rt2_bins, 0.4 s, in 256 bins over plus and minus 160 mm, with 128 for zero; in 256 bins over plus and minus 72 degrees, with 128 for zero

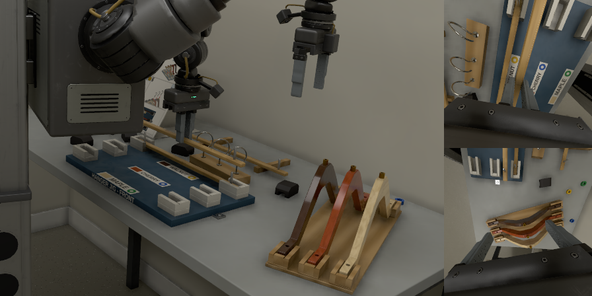R 474 -220 1132, 0 0 -100, 84 54 0, 110. L 333 69 942, 0 0 -100, -96 -28 0, 15. Base. Camera -237 -1176 1359, 46 84 -30, 89 -45 9

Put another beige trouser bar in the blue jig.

0 128 128 128 128 128 128 0 128 128 128 128 128 128 255 69 128 128
